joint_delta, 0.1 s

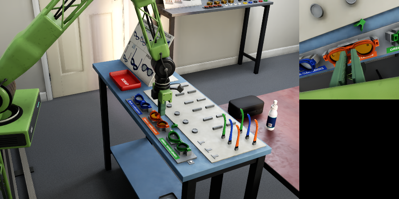R joints -2 41 122 -1 17 -9, 725 25 902, 0 0 -100, 21 -98 0, 11. Torso joints 699. Base. Camera 471 -1256 1705, 14 86 -49, 99 -15 1

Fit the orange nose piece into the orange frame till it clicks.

R502507504502491463496 B500500500
